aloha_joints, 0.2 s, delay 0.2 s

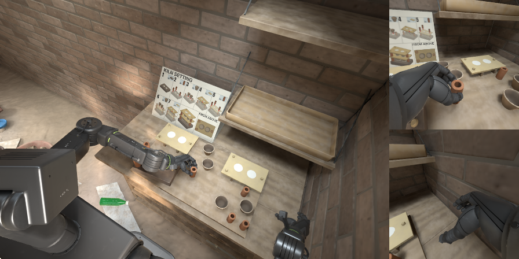R joints -19 56 36 117 44 -66 79, 469 -499 166, 56 32 -76, 50 -86 0, 70, tips 13 -2 104, 18 81 106, 3 81 105, -10 81 102, -23 79 90. L joints 73 27 -92 116 24 -57 121, 476 -96 113, 2 -67 -74, -100 -2 -1, 21, tips 13 -23 104, 17 -57 105, 3 -57 105, -10 -51 102, -23 -54 92. Torso joints 659. Base. Camera 98 -270 897, 58 28 -77, 49 -87 5
[1.275, 0.463, -1.608, 2.020, 0.427, -0.992, 2.117, 0.27, 0.013, -0.023, 0.104, 0.017, -0.057, 0.105, 0.003, -0.057, 0.105, -0.010, -0.051, 0.102, -0.023, -0.054, 0.092, -0.334, 0.978, 0.635, 2.046, 0.773, -1.160, 1.374, 0.87, 0.013, -0.002, 0.104, 0.018, 0.081, 0.106, 0.003, 0.081, 0.105, -0.010, 0.081, 0.102, -0.023, 0.079, 0.090, 0.659, 0.000, 0.000, 0.000]

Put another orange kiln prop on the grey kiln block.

[1.303, 0.760, -1.623, 2.226, 0.472, -0.928, 2.050, 0.08, 0.014, -0.034, 0.101, 0.017, -0.049, 0.103, 0.003, -0.052, 0.103, -0.010, -0.052, 0.102, -0.023, -0.054, 0.092, -0.333, 0.978, 0.633, 2.044, 0.772, -1.159, 1.374, 0.87, 0.013, -0.002, 0.104, 0.018, 0.081, 0.105, 0.003, 0.080, 0.105, -0.010, 0.082, 0.102, -0.024, 0.081, 0.089, 0.659, 0.000, 0.000, 0.000]
